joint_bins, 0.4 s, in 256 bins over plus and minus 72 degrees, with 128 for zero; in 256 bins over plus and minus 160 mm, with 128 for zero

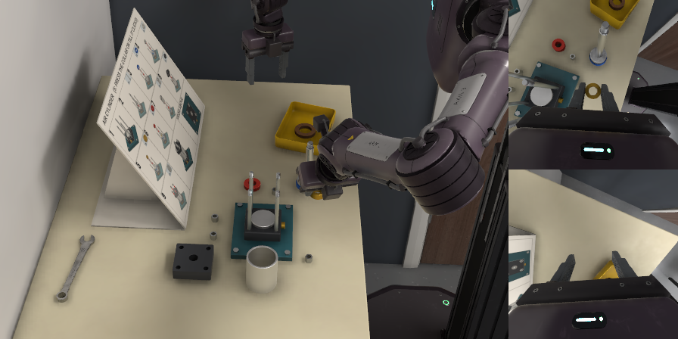R joints 99 52 -128 102 -58 -1 -158, 448 -283 935, 0 0 -100, -91 -43 0, 70. L joints 79 67 -121 127 -27 -13 -122, 333 113 936, 14 -52 -85, -97 -26 0, 29. Torso joints 850. Base. Camera 424 1305 1995, 2 -76 -65, -100 -4 2

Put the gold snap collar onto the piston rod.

128 128 128 128 128 128 128 163 139 111 143 137 108 124 163 0 128 128 128 128
